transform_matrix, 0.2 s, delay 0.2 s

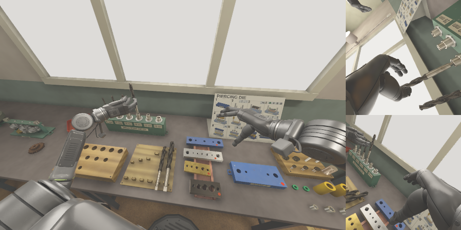R 418 -52 303, 18 45 -88, 66 60 45, 96, tips 15 -12 123, 21 106 124, 4 106 125, -13 107 122, -28 104 102. L 460 433 280, 97 25 -5, -25 97 -5, 35, tips 15 -22 124, 24 -72 126, 6 -72 126, -10 -40 66, -21 -39 59. Base. Head 21 41. Camera 69 32 626, 70 28 -65, 36 -93 0
right matrix: -0.728 0.661 0.181 0.418 0.659 0.604 0.448 -0.052 0.187 0.445 -0.876 0.303; gripper: 0.096; thumb: 0.015 -0.012 0.123; index: 0.021 0.106 0.124; middle: 0.004 0.106 0.125; ring: -0.013 0.107 0.122; little: -0.028 0.104 0.102
left matrix: -0.033 -0.251 0.967 0.460 -0.065 0.966 0.248 0.433 -0.997 -0.054 -0.049 0.280; gripper: 0.035; thumb: 0.015 -0.022 0.124; index: 0.024 -0.072 0.126; middle: 0.006 -0.072 0.126; ring: -0.010 -0.040 0.066; little: -0.021 -0.039 0.059
base: 0.000 0.000 0.000
head: 0.373 0.711

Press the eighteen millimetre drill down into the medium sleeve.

right matrix: -0.728 0.662 0.180 0.419 0.660 0.604 0.447 -0.052 0.187 0.444 -0.876 0.303
left matrix: -0.154 -0.358 0.921 0.456 -0.329 0.898 0.293 0.431 -0.932 -0.258 -0.256 0.323; ring: -0.010 -0.040 0.065
head: 0.375 0.711
